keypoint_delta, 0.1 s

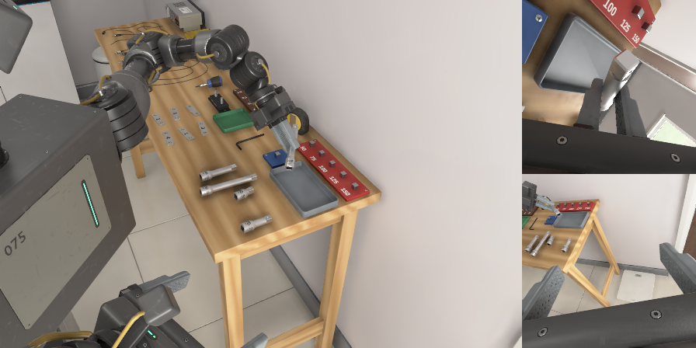R -51 435 282, 55 46 70, 77 6 -64, 110. L 74 629 871, 49 70 -52, 58 -71 -40, 16. Camera 1525, 0 64 77, 100 0 0

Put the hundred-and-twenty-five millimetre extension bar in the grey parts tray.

R500500500 L506507494488512504502488486
